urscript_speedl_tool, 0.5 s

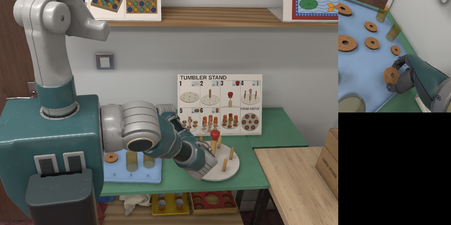R -62 915 1123, 2 100 -1, -60 2 80, 50, tips 15 13 124, 24 78 125, 6 79 125, -10 40 64, -21 39 58. Base. Camera 1867, 2 56 83, 100 -4 0

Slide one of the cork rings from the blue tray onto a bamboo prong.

speedl(in_tool([-0.013, -0.006, -0.017, 0.00, 0.01, 0.29]), a=5)
rq_move(161)
set_thumb([0.000, 0.003, 0.001])
set_index([0.001, -0.006, 0.000])
set_middle([0.000, -0.006, 0.000])
set_ring([0.000, 0.000, -0.008])
set_little([0.000, 0.002, -0.006])
set_base([0.000, 0.000, 0.000])
